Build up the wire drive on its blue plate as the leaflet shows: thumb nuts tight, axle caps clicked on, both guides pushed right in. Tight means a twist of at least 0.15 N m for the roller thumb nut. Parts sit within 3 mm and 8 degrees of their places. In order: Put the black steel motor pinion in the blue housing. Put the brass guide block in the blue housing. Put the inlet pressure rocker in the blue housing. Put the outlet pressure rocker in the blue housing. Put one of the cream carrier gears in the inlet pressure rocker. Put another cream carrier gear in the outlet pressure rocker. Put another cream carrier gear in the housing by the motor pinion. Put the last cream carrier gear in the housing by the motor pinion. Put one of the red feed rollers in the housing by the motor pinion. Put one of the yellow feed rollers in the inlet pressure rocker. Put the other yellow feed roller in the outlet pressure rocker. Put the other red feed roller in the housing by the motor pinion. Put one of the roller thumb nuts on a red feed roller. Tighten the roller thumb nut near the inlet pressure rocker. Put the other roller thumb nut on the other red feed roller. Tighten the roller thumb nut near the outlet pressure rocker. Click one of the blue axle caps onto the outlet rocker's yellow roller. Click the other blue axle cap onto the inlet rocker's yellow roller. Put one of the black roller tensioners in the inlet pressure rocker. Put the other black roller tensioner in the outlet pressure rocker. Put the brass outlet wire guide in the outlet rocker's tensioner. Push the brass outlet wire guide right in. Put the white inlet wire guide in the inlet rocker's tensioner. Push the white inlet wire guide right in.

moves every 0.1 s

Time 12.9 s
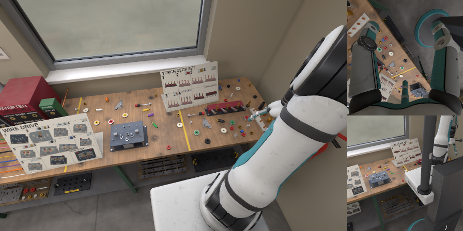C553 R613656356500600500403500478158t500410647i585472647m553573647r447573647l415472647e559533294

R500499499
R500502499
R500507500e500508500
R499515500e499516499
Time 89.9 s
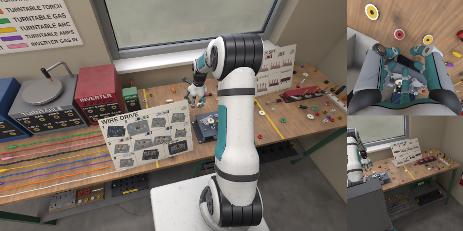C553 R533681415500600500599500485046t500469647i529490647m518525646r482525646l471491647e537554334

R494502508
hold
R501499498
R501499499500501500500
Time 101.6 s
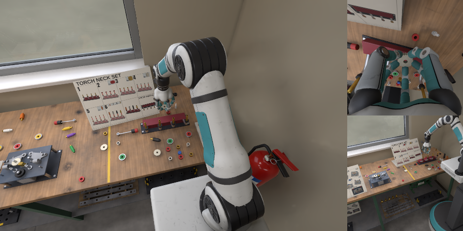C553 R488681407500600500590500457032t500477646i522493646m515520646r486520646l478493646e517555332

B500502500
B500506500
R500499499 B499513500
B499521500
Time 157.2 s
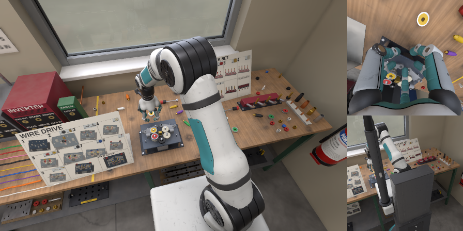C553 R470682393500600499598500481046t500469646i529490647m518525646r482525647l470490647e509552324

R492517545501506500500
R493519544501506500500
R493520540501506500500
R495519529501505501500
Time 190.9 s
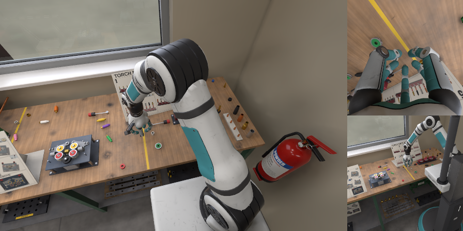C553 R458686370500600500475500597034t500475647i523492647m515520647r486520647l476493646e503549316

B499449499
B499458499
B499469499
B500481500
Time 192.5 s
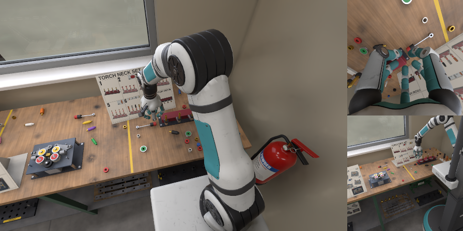C553 R476673387499600499475500597034t500475647i524492647m515520647r486520647l476493646e513545317

R539497537
R540499537501501500500
R540499536
R540499536
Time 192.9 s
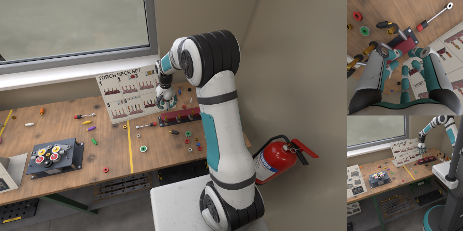C553 R491673402499600500476500597034t500475647i524492647m515520647r486520647l476493646e520548325

R541500536
R542501534
R543502532
R545504530500501499500
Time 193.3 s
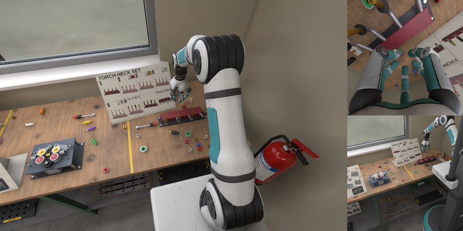C553 R509673417499600500476500597034t500475647i524492647m515520647r486520647l476493646e527554334

R547506527
R548507524
R549508521
R550510517
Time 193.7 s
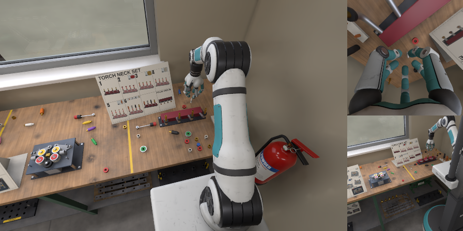C553 R530677428499600499477501597034t500475647i524492647m515520647r486520647l476493646e536562341

R550511515
R551512514
R551513513501501500500
R551513512
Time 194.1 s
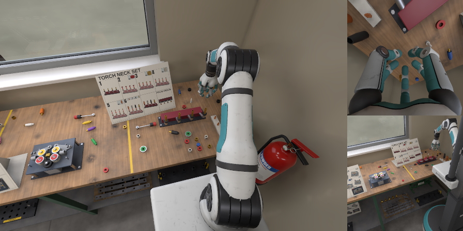C553 R556684435499600499478500598034t500475647i524492647m515520647r486520647l476493646e546570346

R550514512
R548516512
R545518511
R534518507
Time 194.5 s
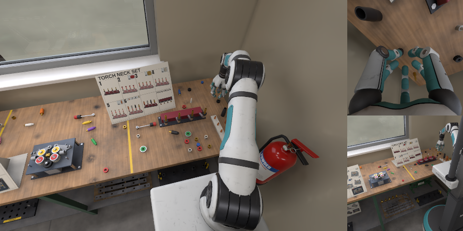C553 R576691441499600499478500598034t500475647i524492647m515520647r486520647l476493646e556582351

R521516504
R509509501
hold
hold
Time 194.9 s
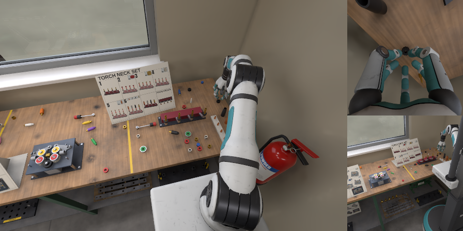C553 R580695441499600500478500598034t500475647i524492647m515520647r486520647l476493646e559587352

hold
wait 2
R499499499
R498499499
hold
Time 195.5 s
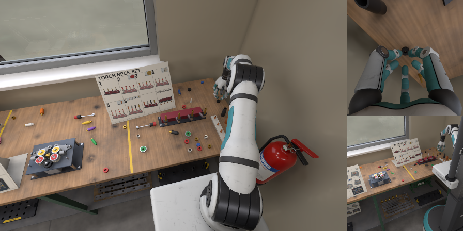C553 R579695442499600500478500598034t500475647i524492647m515520647r486520647l476493646e558587352

hold
hold
R499506499
R499514499
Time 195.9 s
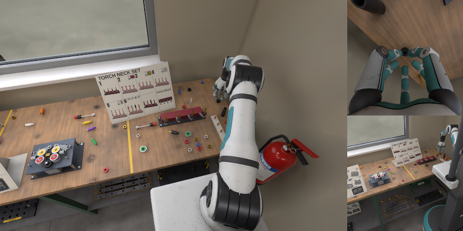C553 R579697442499600500478500598034t500475647i524492647m515520647r486520647l476493646e558588353

R500520499501500499500
R500522498
R499518498
R499513499
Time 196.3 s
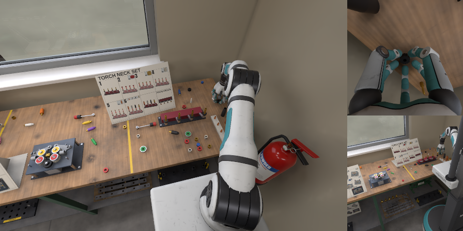C553 R579705441500600500478500598034t500475647i524492647m515520647r486520647l476493646e559593354

R500507499
hold
hold
Rt500502500i498501500m499498500r501498500l501500500
Rt500505500i495502500m497496500r503495500l505501500
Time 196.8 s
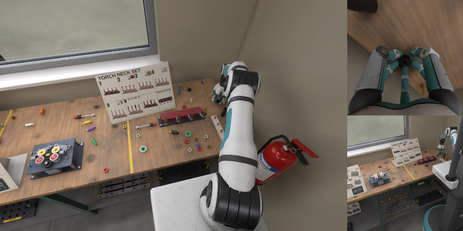C553 R579707441500600501478499598034t500475647i524492647m515520647r486520647l476493646e559594355

Rt500505500m497496500
Rt500505500i495502500m497496500r504495500l505502500
Rt500505500i495502500m497495500r504495500l505502500
Rt500501500i495502500m497495500r501499500l505502500
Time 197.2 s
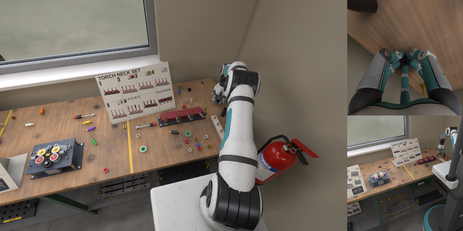C553 R579707441500600501478499598023t500480647i519494647m512516647r489515648l481494647e559594355

Rt500502499i498501499m499499499r502497498l501500499
Rt500505497i493502496m496495496r505493496l505502497
Rt500509496i489503494m493492494r508489494l510503495
Rt500510495i487504492m492489493r510488492l513504493
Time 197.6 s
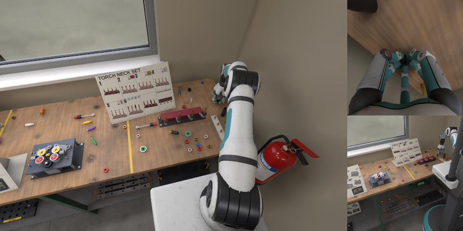C553 R579707441500600501478499598020t500482647i517495647m511514647r489514647l483495647e559594355

hold
Ri487504493
hold
hold
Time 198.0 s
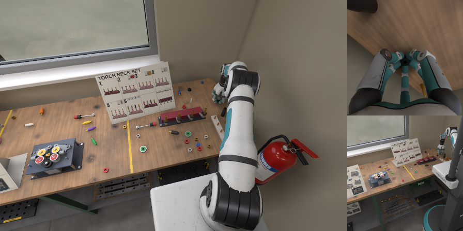C553 R579707441500600501478499598019t500482647i517495647m511514647r490514647l483495646e559594355

R500486499
R498472499
R490463496500496500500
R479462493499491500500
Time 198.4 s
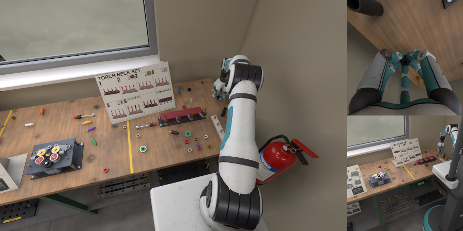C553 R577698441500600501476499597019t500482647i517495647m511514647r490514647l483495646e557586352

R466467491500487500500
R456475488500484500500
R452480486499483500500
R452482486499483500500
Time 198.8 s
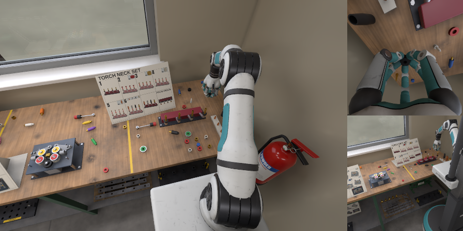C553 R557685436501600500451500587019t500482647i517495647m511514647r490514647l483495646e549573348

R452483487500483500500
R451484487500484501500
R451485486499484501500
R452485485499483500500
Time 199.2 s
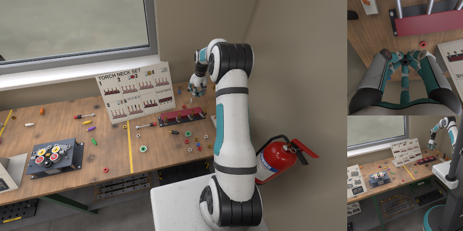C553 R535678430500600500431500572019t500482647i517495647m511514647r490514647l483495646e539564343

R452486483500483500500
R452489480500484501500
R453492478500484501500
R455495476500483500500
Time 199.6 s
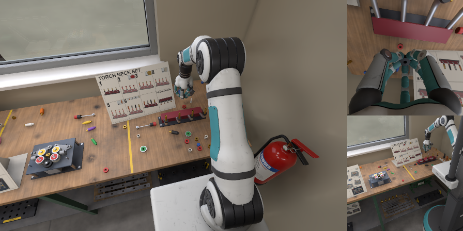C553 R516675423500600501416500555019t500482647i517495647m511514647r490514647l483495646e529558337

R456497472500483500500m491491493l511503494
R457500470499484501500
R460503468499484501500
R461505466500483500500
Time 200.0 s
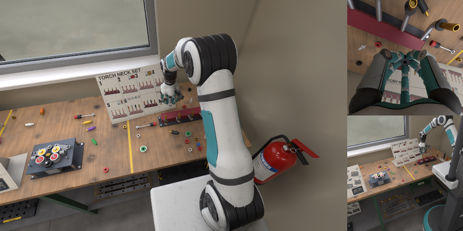C553 R495675409500600500404500529019t500482647i517495647m510514646r490514647l483494646e521553331

R462507464500483500500
R463508464500484501500
R464508464500484501500
R464508464500483500500
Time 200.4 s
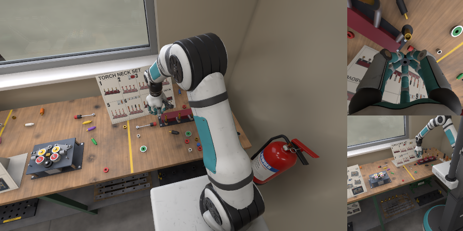C553 R480679395500600501400500507019t500482647i517495647m510514646r490514647l483494646e514550324

R464508464499483500500
R464509464499484501500
R464508464500484501500
R464508464500484500500
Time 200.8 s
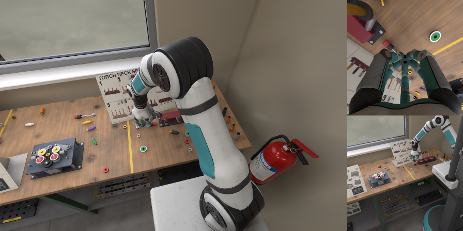C553 R461683377500600501402500478019t500482647i517495647m510514646r490514647l483494646e506549319

R467508467500485501500
R473507472499487501500
R486503484499493500500
R496500495
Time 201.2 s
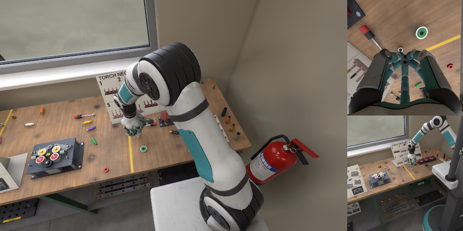C553 R451686368501600500407501463019t500482647i517495647m510514646r490514647l483494646e500550316

R501499500500500501500i487502493m492490494l511504494
hold
hold
hold
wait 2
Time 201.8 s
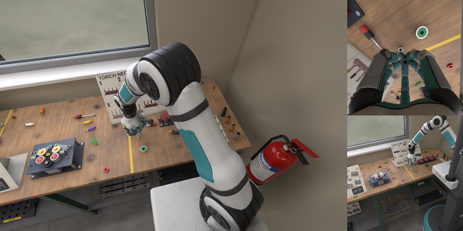C553 R451686368500600500407500463019t500482647i517494647m511514647r490514647l483495646e500550315

R503498500
hold
hold
hold
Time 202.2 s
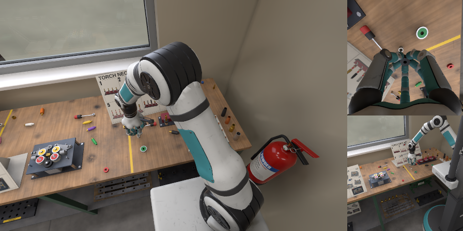C553 R452686368500600500407500464019t500482647i517494647m511514647r490514647l483495646e500550315

B500503500
R501499499 B500510500
Ri487504493l512502493 B500519500
B500529500
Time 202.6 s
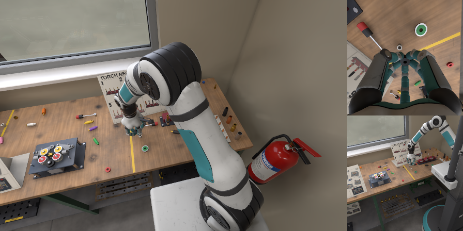C553 R451686368500600500407500463019t500482647i517494647m511514647r490514647l483495646e499550315

B500538501
B500546501
Rl511503494 B500551500
B500555500
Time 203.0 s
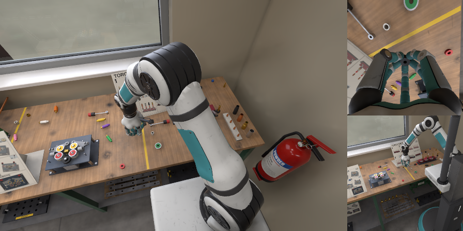C553 R451686368500600500407500463019t500482647i517495647m511514647r490514647l484494646e499550315

B500556501
B500556501
B500554501
B500550500
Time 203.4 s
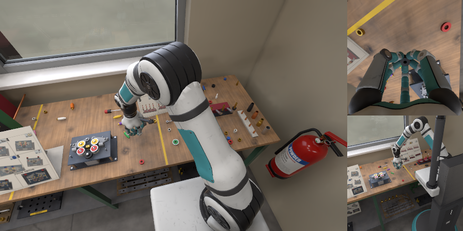C553 R452686368500600500407500463019t500482647i517495647m511514647r490514647l484494646e500550315

B500544500
B500537501
B500528501
B500518500
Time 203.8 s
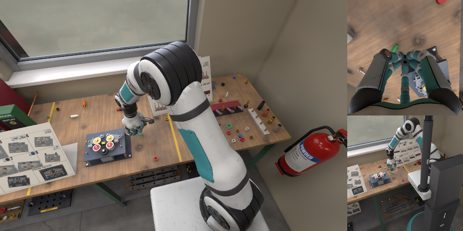C553 R452686368500600500407500464019t500482647i517495647m511514647r490514647l484494646e501550316

B500508500
hold
hold
R491495494500490500500
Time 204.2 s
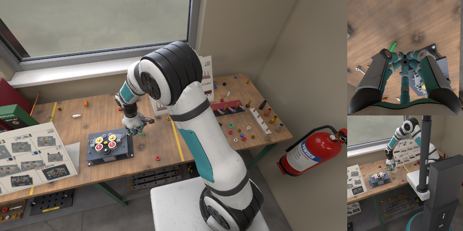C553 R452686368500600500407500464019t500482647i517495647m511514647r490514647l484494646e500550315

R480492488500479500500
R474490484500471500500
R473488482500467500500
R471487482500465500500
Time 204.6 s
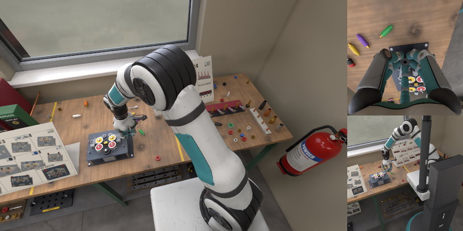C553 R441682362500600500429500429019t500482647i517495647m511514647r490514647l484494646e497550312

R470487482500465500500i487503493r510489492l510504494
R469488481500465501500
R470488481500464501500
R470488481500464500500
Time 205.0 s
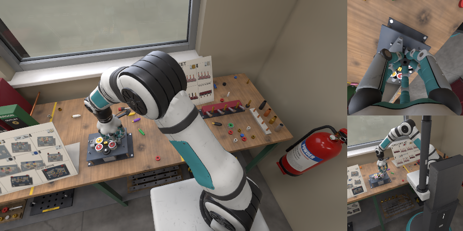C553 R427677354500600500477500403019t500482647i517494647m511514647r490514647l483495646e492550307

R469489481500465500500
R469492481500465500500
R471496482500466501500
R477502486500471501500
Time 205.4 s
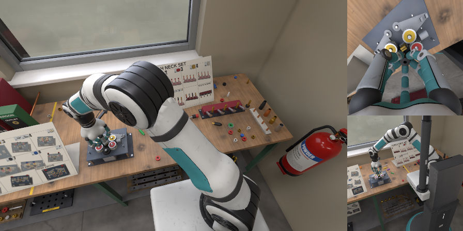C553 R415674348500600500524500403019t500482647i517494647m511514647r490514647l483495646e486553304

R485507490500477500500l511502495
R493506495500487500500
R499501498
hold
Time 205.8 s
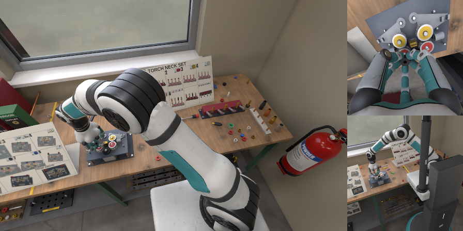C553 R409676344500600500550500414019t500482647i517494647m511514647r490514647l483494646e483556303

hold
R501499499
R501501499
R501503499
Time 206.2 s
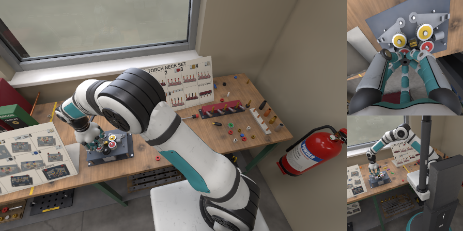C553 R408676344500600500550500413019t500482647i517494647m511514647r490514647l483494646e483556303

R501503499
R501502500
R501502500
R501503499
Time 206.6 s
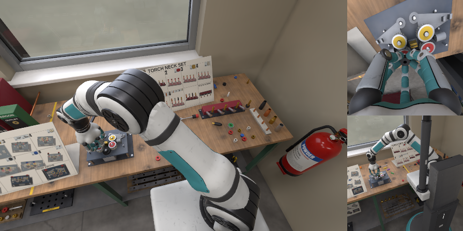C553 R408678344500600500550500413019t500482647i517494647m511514647r490514647l483494646e482557304

R500503499
R501503499
R501503499
R501504499
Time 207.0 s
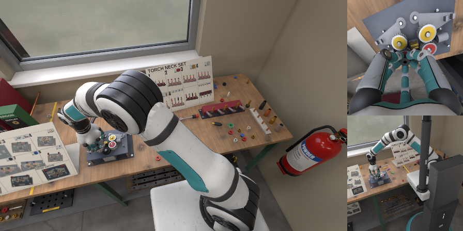C553 R408680344500600500550500413019t500482647i517494647m511514647r490514647l483494646e481558304

R501503499
R502502500
R502501500i488504493m491491493r509488492
hold
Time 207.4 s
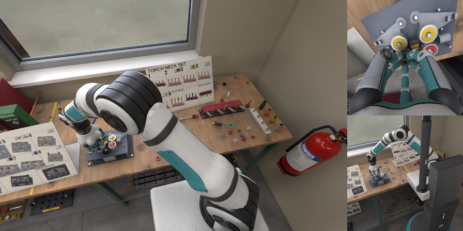C553 R408681344500600500550500413019t500482647i517494647m510514646r490514647l483494646e481558304

hold
Rt500513493i482506490m488486490r512484488l516505491
R501500499500503500500t500515492i480506488m487484488r514482486l519506489
R501500499500522500500t500516491m486484487l519506488
R501500499500542500500r514482486
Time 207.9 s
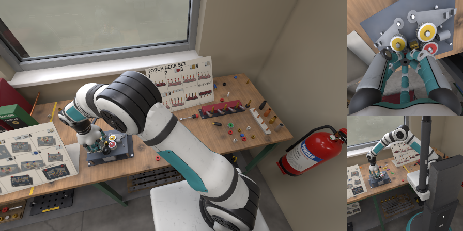C553 R408681344500600500537500407018t500482646i517495646m510514646r490513647l484495646e481559304

R502500499500550500500
R502500499500552500500
R502500499500553500500
R502500499500550500500
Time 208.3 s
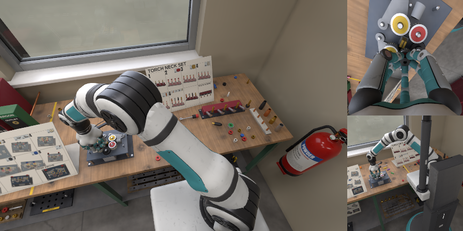C553 R408681344500600500461500408018t500482646i517495646m510514646r490513647l484495646e481558304

R502500499500537500500
R502500499500525500500
R502500499500519500500
R502500499500517500500
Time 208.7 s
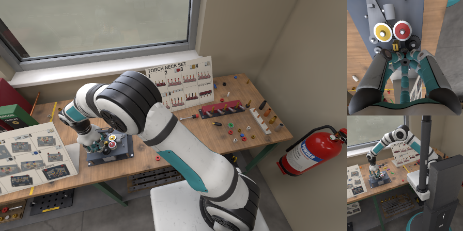C553 R408681344500600500428500431018t500482646i517495646m510514646r490513647l484495646e481559304

R502500499500517500500
R502500499500520500500
R502500499500532500500
R502499499500545500500
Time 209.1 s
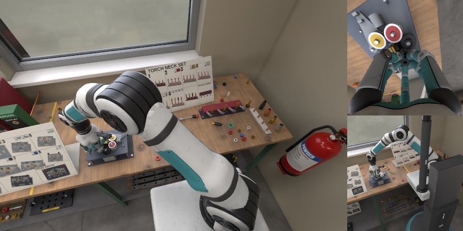C553 R408681344500600501407500463018t500482646i517495646m510514646r490513647l484495646e481558304

R502499499500551500500
R502499499499552500500
R502499499500552501500
R502499499500552500500
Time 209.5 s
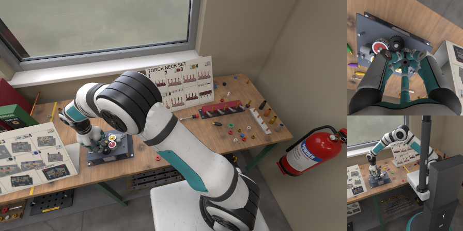C553 R408681344500600500409500540018t500482646i517495646m510514646r490513647l484495646e481558304

R501499499500552500500
R501499499500552500500
R501499499500551501500
R501499499500551501500
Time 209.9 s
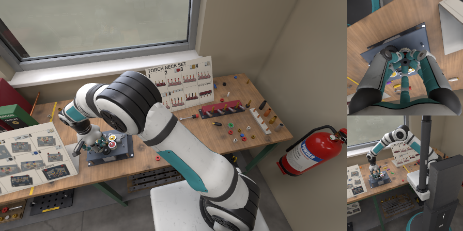C553 R408682344500600500456500590018t500482646i517495646m510514646r490513647l484495646e481558304

R501499499500552500500i479505488r515482486
R501499499500552500500
R501499499500551501500
R501499499500495500500
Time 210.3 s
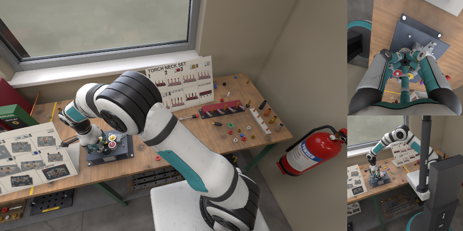C553 R408682344500600500532500595018t500482646i517495646m510514646r490514647l484495646e481558304

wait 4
Rt500513493i482504490m489486490r514485489l516505491
Rt500506497i492502496m495494496r506494496l507502497
Rt500499500i500500501m500501500r500499500l499500500
Ri501500500r500500499
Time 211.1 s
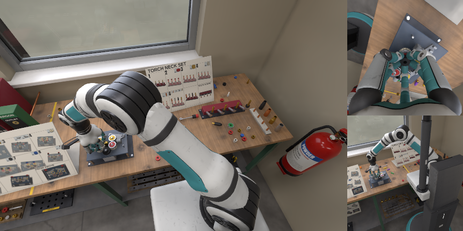C553 R408681344500600500519500598021t500481647i518495647m511515647r488514648l482494647e481559304

Rt500499500m500500499r500500499
Ri501499499m500500499r500500499l500500499
Rt500498500i502499500m501501500r499501500l498499500
Rt500496500i504498500m502503500r498503500l497499500
Ri503499500l497499500
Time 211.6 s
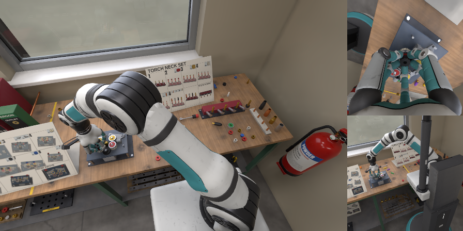C553 R408682344500600500519500598027t500478647i521494647m512517646r487517647l480493646e481559304

Rt500499500l499499500
Rl499500500
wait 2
R501498499
R501497499500497501500
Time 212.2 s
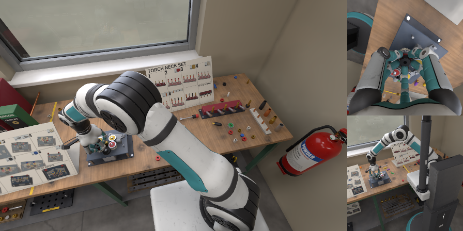C553 R408681344500600500518500598029t500478647i522493647m513519646r486518647l479493646e481559304

R501497499500480501500t500499500
R501498499500461500500r501501499
R501499499500452500500
R501499499500451500500
